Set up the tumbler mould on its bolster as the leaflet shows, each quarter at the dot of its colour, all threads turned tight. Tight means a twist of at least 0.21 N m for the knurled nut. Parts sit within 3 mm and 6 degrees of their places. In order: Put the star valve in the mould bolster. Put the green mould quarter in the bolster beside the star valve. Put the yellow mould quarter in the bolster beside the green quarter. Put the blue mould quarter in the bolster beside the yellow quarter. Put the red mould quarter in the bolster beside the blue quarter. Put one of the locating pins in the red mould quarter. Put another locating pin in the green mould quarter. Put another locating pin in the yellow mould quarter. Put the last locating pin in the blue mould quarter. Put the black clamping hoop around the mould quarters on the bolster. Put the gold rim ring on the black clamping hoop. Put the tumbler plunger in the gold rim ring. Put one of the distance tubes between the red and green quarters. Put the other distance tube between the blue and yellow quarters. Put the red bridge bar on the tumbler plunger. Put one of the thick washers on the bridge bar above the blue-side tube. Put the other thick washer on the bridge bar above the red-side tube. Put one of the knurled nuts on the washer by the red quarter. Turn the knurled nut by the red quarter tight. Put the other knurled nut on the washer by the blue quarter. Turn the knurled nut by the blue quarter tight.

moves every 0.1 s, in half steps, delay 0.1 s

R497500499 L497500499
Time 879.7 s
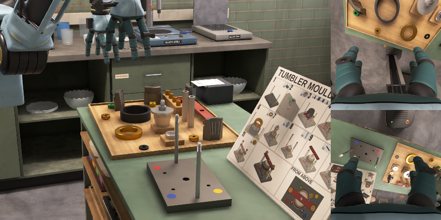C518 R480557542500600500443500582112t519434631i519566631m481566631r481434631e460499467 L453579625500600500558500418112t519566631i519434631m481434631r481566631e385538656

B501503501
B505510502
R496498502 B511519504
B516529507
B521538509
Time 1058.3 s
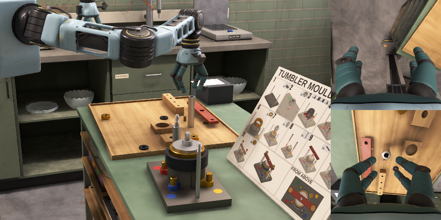C518 R524605626500600500409500458040t519472631i519528631m481528632r481472631e484559561 L430579710500600500568500426112t519566631i519434631m481434631r481566631e358538733

R499498498
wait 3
R496520497
R496540495
R496556495
R496556497
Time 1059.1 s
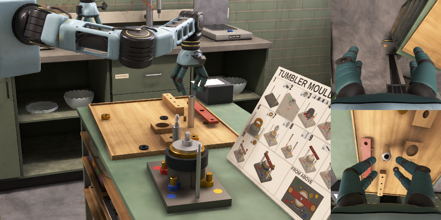C518 R524607625500600500409500458040t519472631i519528631m481528632r481472631e483560560 L430579710500600500568500426112t519566631i519434631m481434631r481566631e358538733

R497544499
R496530500
R496516500
hold
hold
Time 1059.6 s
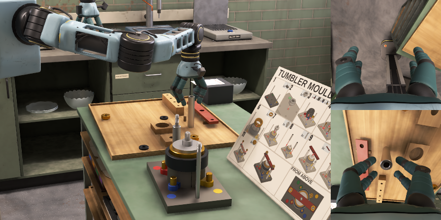C518 R524616625500600500409500458040t519472631i519528631m481528632r481472631e483562560 L430579710500600500568500426112t519566631i519434631m481434631r481566631e358538733

hold
R497498499
hold
Rt500507500i500494500m500493500r500507500
Rt500513500i500488500m500487500r500513500
R496498500t500513500i500488500m500487500r500513500
R496498500500502500500i500488500m500488500r500512500
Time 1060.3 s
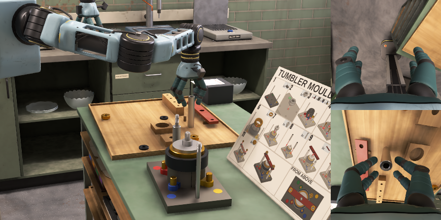C518 R524616625500600500409500458031t519478632i519524631m481523632r481477632e483562560 L430579710500600500568500426112t519566631i519434631m481434631r481566631e358538733

Ri500494500m500493500r500506500
Rt500505498i500495498m500495498r500505498
Rt500511495i500486494m500488494r500512494
Rt500517492i500478489m500481489r500519489
Rt500517493i500475488m500481490r500519490
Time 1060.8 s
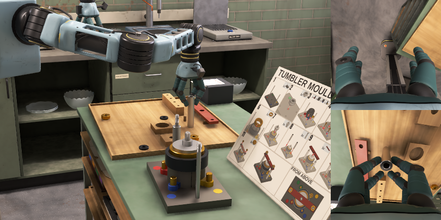C518 R524616625500600500409500459017t519485631i519518632m481510630r481489630e483562560 L430579710500600500568500426112t519566631i519434631m481434631r481566631e358538733

R496494500t500517493i500474488
R496472500
R497448495
R500426462500512500500t500516493
R502414424500524500500
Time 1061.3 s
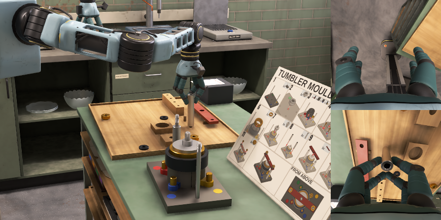C518 R524614625500600500409500459016t519486631i519518631m481505628r481494627e483561560 L430579710500600500568500426112t519566631i519434631m481434631r481566631e358538733

R502418384500536500500
R504426359500544500500
R503436344500550500500
R504442336498552501500
R504446335498552501500
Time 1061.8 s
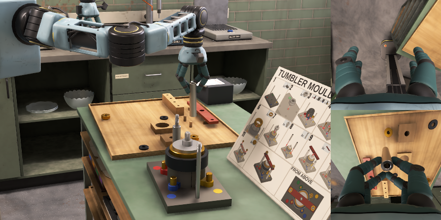C518 R525599604500600501402501481016t519486631i519517631m481505628r481494627e477554545 L430579710500600500568500426112t519566631i519434631m481434631r481566631e358538733

R504448335498552501500
R504450335498554501500
R503452333498554501500
R503452333498554501500
R504454332497554499500
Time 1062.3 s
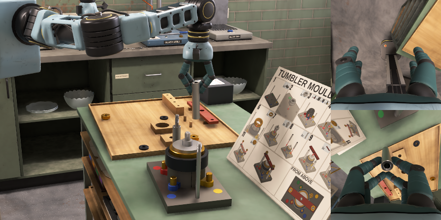C518 R527590572500600500401500516016t519486631i519517631m481505628r481494627e463545529 L430579710500600500568500426112t519566631i519434631m481434631r481566631e358538733

R505454334497554499500e455482470
R505456334497554499500e466488479
R503456333498554501500e476492487
R503458333498552501500e491494495
R503460339498550501500
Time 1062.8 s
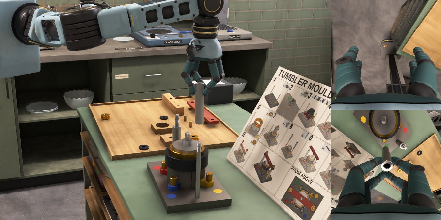C518 R528581539500600500414500551016t519486631i519517631m481505628r481494627e454540523 L430579710500600500568500426112t519566631i519434631m481434631r481566631e358538733

R502464346497548499500
R502470364497544499500
R501478385497538499500
R500490411497530499500
R499500436498522501500
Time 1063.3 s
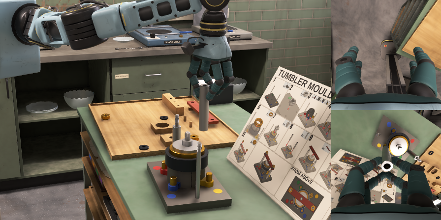C518 R529575510500600501434500575016t519486631i519517631m481505628r481494627e457540524 L430579710500600500568500426112t519566631i519434631m481434631r481566631e358538733

R497502461t500516494i500474487
hold
hold
hold
hold
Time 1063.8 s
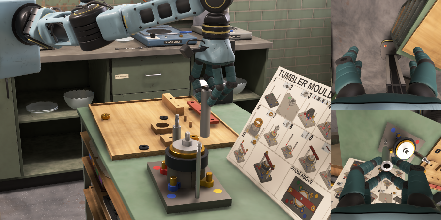C518 R530575501500600500441500581016t519486631i519517631m481505628r481494627e460540527 L430579710500600500568500426112t519566631i519434631m481434631r481566631e358538733

hold
hold
R495498503
R493498503
hold
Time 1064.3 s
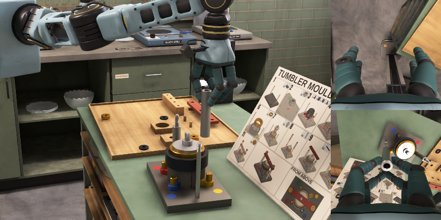C518 R530575501500600500441500581016t519486631i519517631m481505628r481494627e460540527 L430579710500600500568500426112t519566631i519434631m481434631r481566631e358538733

hold
hold
hold
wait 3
R493498499
R491500495
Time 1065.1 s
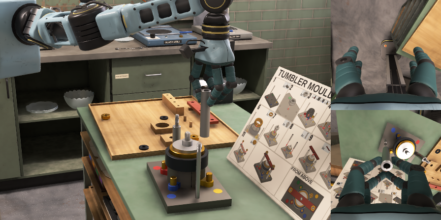C518 R530575502500600500441500581016t519486631i519517631m481505628r481494627e460540526 L430579710500600500568500426112t519566631i519434631m481434631r481566631e358538733

R488500493
R485500492502500499500
R484500490
R482502491
R485506492
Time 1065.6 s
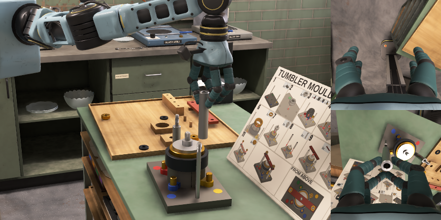C518 R528576500500600501441500581016t519486631i519517631m481505628r481494627e458540525 L430579710500600500568500426112t519566631i519434631m481434631r481566631e358538733

R487508495
R489510496
R493510499
R494510501
R496512500
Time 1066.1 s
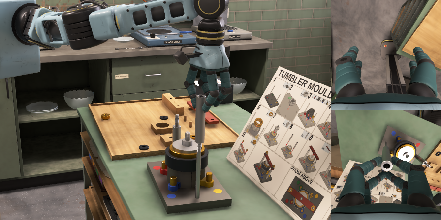C518 R527578499500600501441499581016t519486631i519517631m481505628r481494627e456540524 L430579710500600500568500426112t519566631i519434631m481434631r481566631e358538733

R496510502
hold
hold
R494498501
hold
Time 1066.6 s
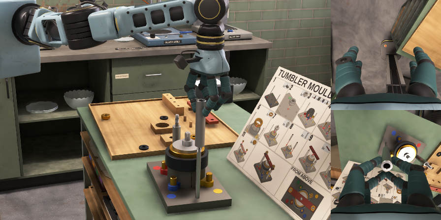C518 R527580499500600501441499581016t519486631i519517631m481505628r481494627e456540523 L430579710500600500568500426112t519566631i519434631m481434631r481566631e358538733

hold
hold
R496512500
R496530500
R496554502
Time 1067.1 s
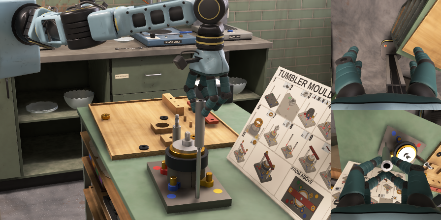C518 R527580499500600501441499581016t519486631i519517631m481505628r481494627e455540523 L430579710500600500568500426112t519566631i519434631m481434631r481566631e358538733

R496572502
R496588502
R496598500
R496600500
R494596501e504524498
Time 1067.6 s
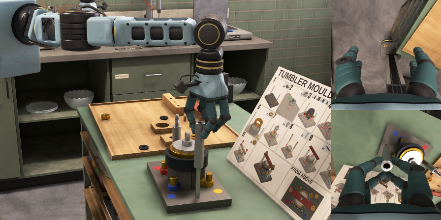C518 R527595499500600501441499581016t519486631i519517631m481505628r481494627e453542522 L430579710500600500568500426112t519566631i519434631m481434631r481566631e358538733

R496580500
R496562500
R496542500i501473487
R496526502
R496514502
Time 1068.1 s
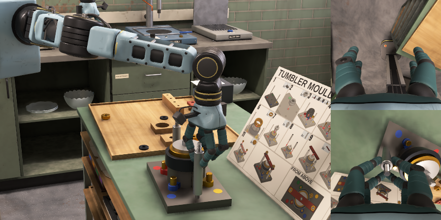C518 R527611499500600501441499581016t519486631i519517631m481505628r481494627e454545522 L430579710500600500568500426112t519566631i519434631m481434631r481566631e358538733

hold
hold
R496498500
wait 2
R496500500t500508497i501486495m500493497r500507497
R497496499t500499500i500499500m500501500r500500501
R497472499t500498500i500502500m500502500r500498500
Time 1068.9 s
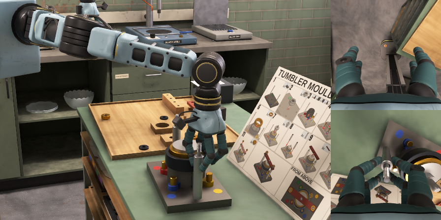C518 R527613499500600501441499581016t519485631i519517631m481505628r481494628e454546522 L430579710500600500568500426112t519566631i519434631m481434631r481566631e358538733

R498442501t500496500i500504500m500504500r500496500
R497398508t500490500i500510499m500512501r500488501
R497370521500496500500t500482500i500520499m500523503r500477503
R500374560500486500500t500485500i500515500m500522503r500478503
R502400603500476500500i500507500m500517502r500483502e494490496
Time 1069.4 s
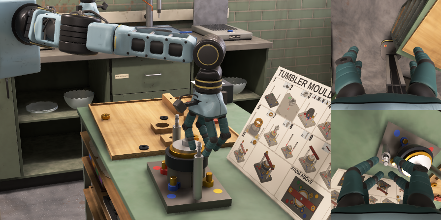C518 R527601500500600501441499581036t519475632i519527631m481516629r481484629e453543521 L430579710500600500568500426112t519566631i519434631m481434631r481566631e358538733

R505450641500466500500e496496497
R509492664500460500500m500505500r500495500e505504502
R508524676500458500500
R508538680501458502500
R506544681503458501500
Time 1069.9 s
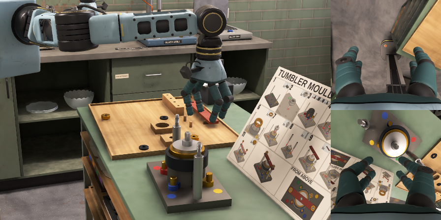C518 R529591525500600500426500567053t519466631i519534631m481533631r481467631e452542521 L430579710500600500568500426112t519566631i519434631m481434631r481566631e358538733

R506544681503456501500
R507544683502456499500
R507546683502456499500
R509546682502458499500
R508546680502458499500
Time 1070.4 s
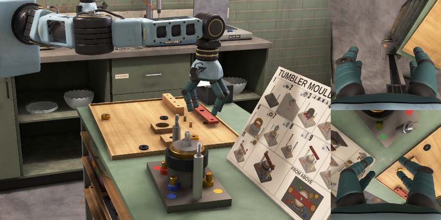C518 R531600560500600499410500543053t519466631i519534631m481534631r481466631e462545527 L430579710500600500568500426112t519566631i519434631m481434631r481566631e358538733

R508544680502458499500
R506544681502456499500
R506542681502456499500
R507544678502458499500
R507544678502458499500e555540631
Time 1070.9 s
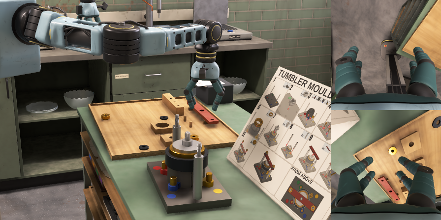C518 R534609595499600500401499515053t519466631i519534631m481534631r481466631e476554544 L430579710500600500568500426112t519566631i519434631m481434631r481566631e358538733

R507544678501458497500e548532643
R507542674501458497500
R506540667501460497500
R507540650501464497500
R504540626501470497500
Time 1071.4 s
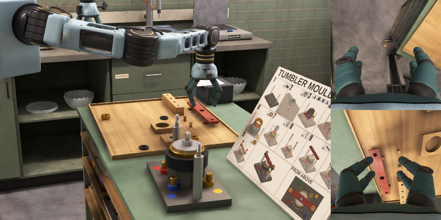C518 R536618629499600500401499487053t519466631i519534631m481534631r481466631e486561571 L430579710500600500568500426112t519566631i519434631m481434631r481566631e358538733

R502540592501478497500
R500536562501486497500
R499526531501492497500
hold
hold
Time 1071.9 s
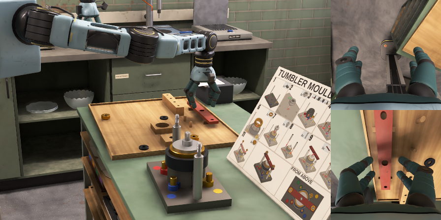C518 R537625647499600500404499473053t519466631i519534631m481534631r481466631e485563591 L430579710500600500568500426112t519566631i519434631m481434631r481566631e358538733

hold
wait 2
R497498499
R497504499
R497516499
R497526499
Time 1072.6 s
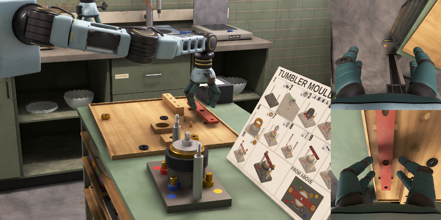C518 R537627648500600500404500472053t519466631i519534631m481534631r481466631e485564592 L430579710500600500568500426112t519566631i519434631m481434631r481566631e358538733

R497532499
R496528497
R497520499
R497512499
hold
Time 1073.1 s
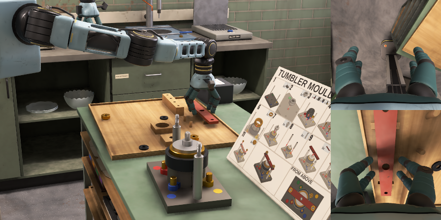C518 R537632649500600500404500472053t519466631i519534631m481534631r481466631e484566593 L430579710500600500568500426112t519566631i519434631m481434631r481566631e358538733

hold
hold
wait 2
R496498497
R497496495
hold
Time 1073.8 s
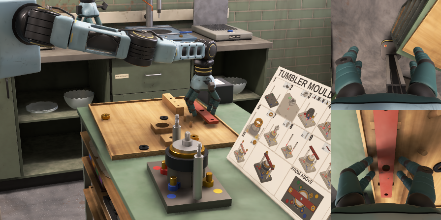C518 R537633649500600500404500472053t519466631i519534631m481534631r481466631e484566594 L430579710500600500568500426112t519566631i519434631m481434631r481566631e358538733

hold
hold
hold
Rt500512500i500488500m500488500r500512500
hold
Rt500512500i500488500m500488500r500512500
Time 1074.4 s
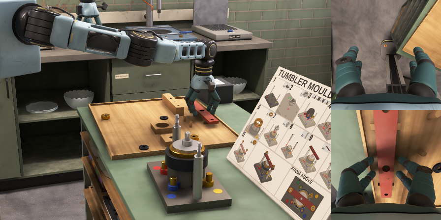C518 R537633648500600500404500472043t519471632i519530632m481530631r481470631e484566593 L430579710500600500568500426112t519566631i519434631m481434631r481566631e358538733

Rt500504499i500495499m500495499r500505499
Rt500510496i500484495m500485495r500515495
Rt500518492i500472488m500472488r500527488
Rt500523490i500465483m500466483r500534483
Rr500533484
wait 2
